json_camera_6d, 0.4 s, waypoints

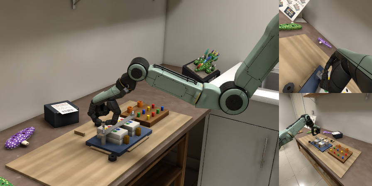R -135 120 1351, -5 94 32, -93 -15 32, 5, tips 23 38 128, 24 71 130, 8 54 76, -14 52 67. Base. Camera 1477, 5 -94 -33
{"arm": {"position": [-0.135, 0.120, 1.351], "rotation": [-0.352, 0.289, -0.890, -0.935, -0.155, 0.319], "gripper": 0.005, "thumb": [0.023, 0.038, 0.128], "index": [0.024, 0.071, 0.130], "middle": [0.008, 0.054, 0.076], "ring": [-0.014, 0.052, 0.067]}, "base": [0.000, 0.000, 0.000]}

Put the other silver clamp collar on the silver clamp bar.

{"arm": {"position": [-0.136, 0.124, 1.353], "rotation": [-0.358, 0.294, -0.886, -0.933, -0.159, 0.324], "gripper": 0.000, "thumb": [0.023, 0.045, 0.125], "index": [0.025, 0.064, 0.127], "middle": [0.008, 0.054, 0.076], "ring": [-0.014, 0.052, 0.067]}, "base": [0.000, 0.000, 0.000]}
